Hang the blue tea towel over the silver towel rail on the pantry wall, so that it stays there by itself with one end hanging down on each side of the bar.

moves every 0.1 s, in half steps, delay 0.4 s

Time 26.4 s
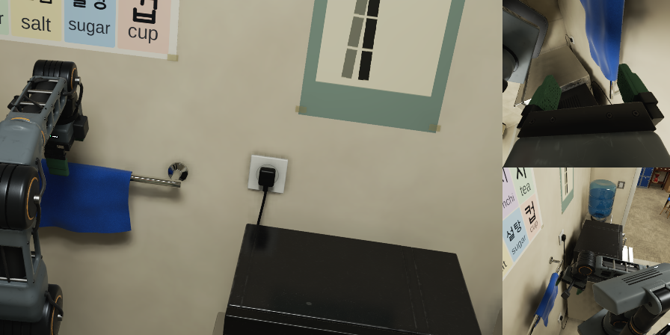C523 R425658604503593537509463592094e424633505

hold
hold
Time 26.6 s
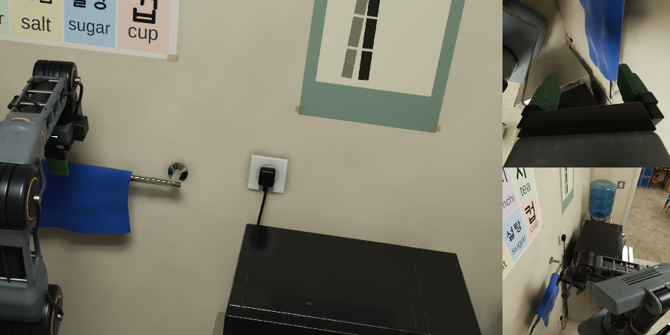C523 R425658604503593537509463592094e424633505

hold
hold
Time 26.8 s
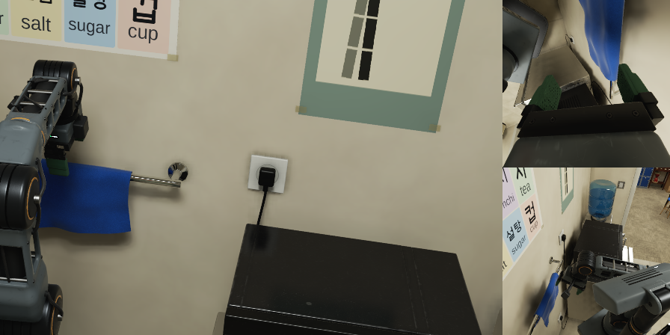C523 R425658604503593537509463592094e424633505

hold
hold
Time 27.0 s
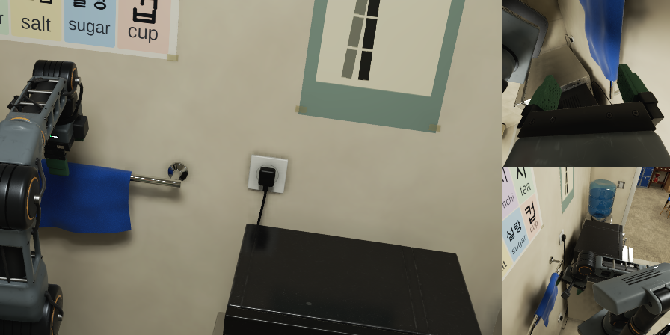C523 R425658604503593537509463592094e424633505

hold
hold
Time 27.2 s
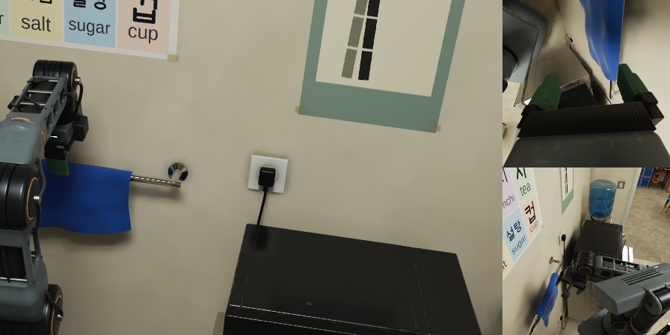C523 R425658604503593537509463592094e424633505

hold
hold
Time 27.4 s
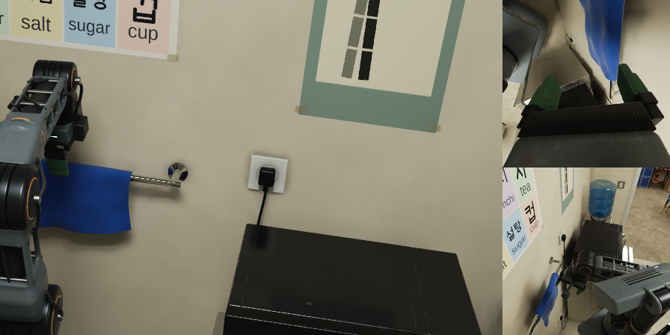C523 R425658604503593537509463592094e424633505

hold
hold
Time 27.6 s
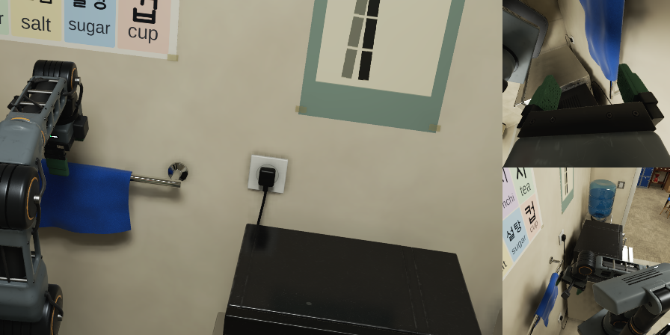C523 R425658604503593537509463592094e424633505

hold
hold
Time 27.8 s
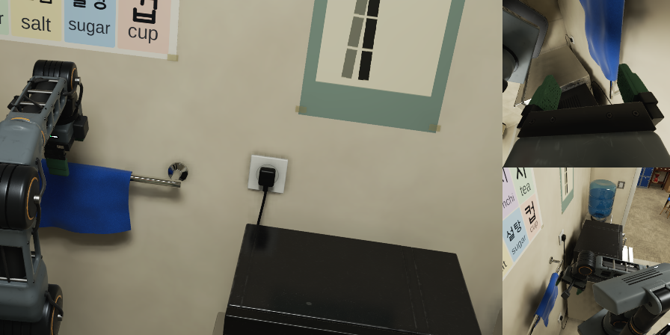C523 R425658604503593537509463592094e424633505

done
